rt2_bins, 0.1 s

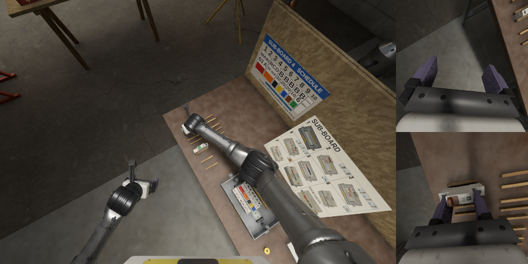R 556 46 79, 29 17 -94, 50 -86 0, 45. L 264 233 174, 42 -6 -90, -13 -99 0, 94. Base. Head 0 69. Camera 216 0 891, 36 0 -93, 0 -100 0

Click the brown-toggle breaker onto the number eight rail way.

0 127 127 146 128 128 128 175 128 128 128 128 128 128 0 128 128 128 128 128
